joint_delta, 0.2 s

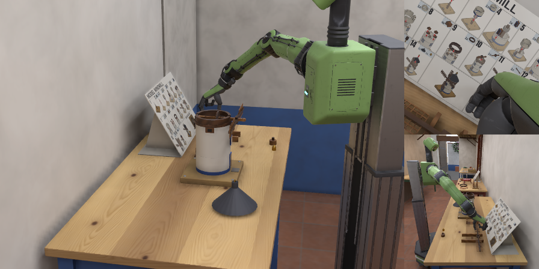R joints -56 96 50 33 111, 348 -715 912, -1 6 -100, 96 -29 -2, 42, tips 15 18 125, 24 75 125, 7 76 125, -10 41 66. Torso joints 723. Base. Camera 655 1597 1643, -11 -94 -34, -99 12 0

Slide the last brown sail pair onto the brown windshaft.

R500502492512503500t500500500i500499500r500500500 T472 B500500500
